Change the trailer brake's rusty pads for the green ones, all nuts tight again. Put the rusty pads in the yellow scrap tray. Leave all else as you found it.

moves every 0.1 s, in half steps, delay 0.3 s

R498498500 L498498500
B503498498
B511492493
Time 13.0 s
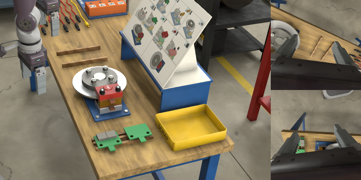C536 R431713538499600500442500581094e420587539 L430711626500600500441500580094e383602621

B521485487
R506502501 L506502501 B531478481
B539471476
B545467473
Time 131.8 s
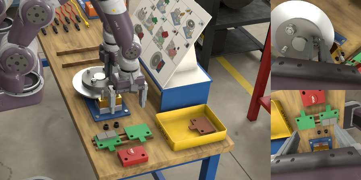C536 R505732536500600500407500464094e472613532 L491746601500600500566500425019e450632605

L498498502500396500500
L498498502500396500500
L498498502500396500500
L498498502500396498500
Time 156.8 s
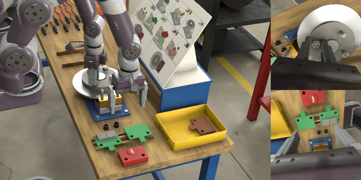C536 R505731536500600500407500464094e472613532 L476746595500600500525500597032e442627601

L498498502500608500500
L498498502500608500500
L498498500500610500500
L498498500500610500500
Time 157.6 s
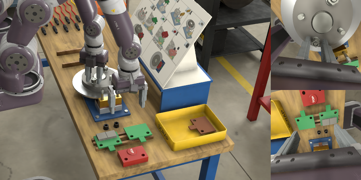C536 R505731536500600500407500464094e472613532 L476746595500600500597500475032e442627601

L498498500500530498500
L498498502500512500500
hold
hold
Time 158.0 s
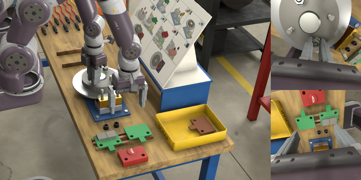C536 R505731536500600500407500464094e472613532 L476746595500600500561500421019e443627600

hold
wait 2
L500498500500456500500
L500498500500410498500
L500498500500394498500
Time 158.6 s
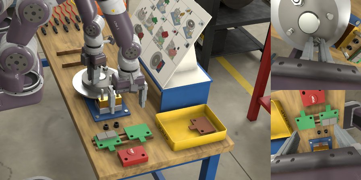C536 R505731536500600500407500464094e472613532 L476746595500600500559500419019e443627600

L500498500500394500500
L498498502500396498500
L498498502500396498500
L498498502500394500500
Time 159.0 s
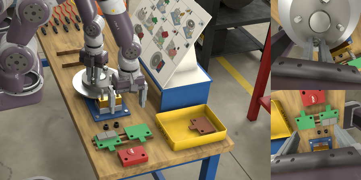C536 R505732536500600500407500464094e472613532 L476746595500600500595500470019e443627600

L498498502500394500500
L498498502500396498500
L498498502500396498500
L498498500500396500500
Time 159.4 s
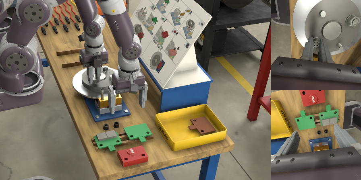C536 R505732536500600500407500464094e472613532 L476746595500600500588500548019e443627600

L498498500500394500500
L496498499500396498500
L496498499500396498500
L496498499500396500500
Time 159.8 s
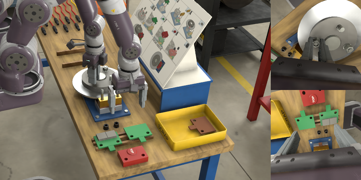C536 R505731536500600500407500464094e472613532 L476746595500600500525500597019e443627601

L496498499500396500500
L496498499500396500500
L496498499500396500500
L496498497500394498500
